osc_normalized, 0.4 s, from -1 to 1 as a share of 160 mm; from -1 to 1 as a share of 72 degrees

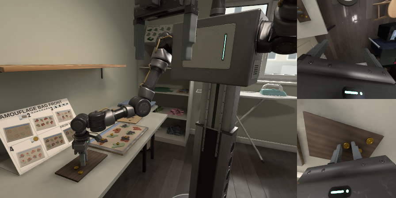R 522 -398 29, 0 0 -100, 62 78 0, 30. L 551 99 540, 0 0 -100, 0 100 0, 110. Base. Camera 803 311 524, -70 -67 -23, -70 72 2

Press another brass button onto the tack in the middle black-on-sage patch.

[-0.005, 0.001, -0.008, 0.001, 0.002, 0.000, 1.00, 0.000, 0.000, 0.000, 0.000, 0.000, 0.000, -1.00, 0.000, 0.000, 0.000]
